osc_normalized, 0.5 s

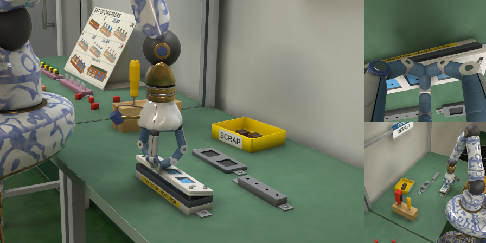R 183 -311 50, 0 1 -100, 93 35 0, 0, tips 0 -8 132, 6 5 132, -8 4 132. Base. Camera -674 -937 467, 80 53 -28, 56 -83 3

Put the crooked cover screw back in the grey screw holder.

[0.002, 0.002, -0.023, 0.000, 0.000, 0.000, 1.00, 0.000, 0.044, -0.025, -0.051, -0.029, -0.044, 0.051, -0.037, -0.045, 0.000, 0.000, 0.000]
